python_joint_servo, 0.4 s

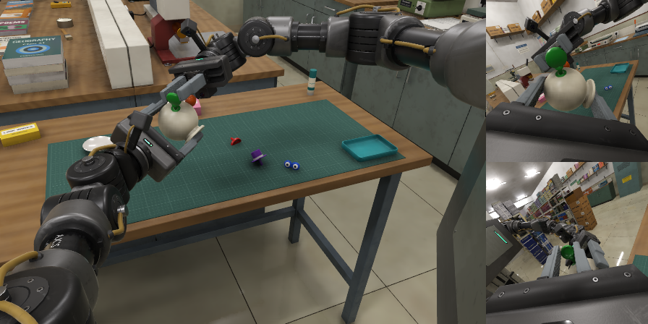R joints 71 59 -75 79 -29 69 -106, 568 -287 282, -1 100 -4, 96 0 -27, 25. L joints 71 -11 -99 48 12 33 -136, 574 -300 218, -4 -100 3, -82 2 -57, 80. Torso joints 724. Camera 227 229 552, 31 -77 -56, -92 -39 2
right.servo_j([1.246, 1.032, -1.305, 1.386, -0.500, 1.198, -1.857])
right.gripper.move(0.025)
left.servo_j([1.248, -0.193, -1.727, 0.846, 0.202, 0.572, -2.367])
left.gripper.move(0.080)
torso.move(0.724)

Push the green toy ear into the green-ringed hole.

right.servo_j([1.247, 1.027, -1.329, 1.362, -0.498, 1.214, -1.879])
right.gripper.move(0.000)
left.servo_j([1.248, -0.191, -1.726, 0.848, 0.205, 0.572, -2.368])
left.gripper.move(0.070)
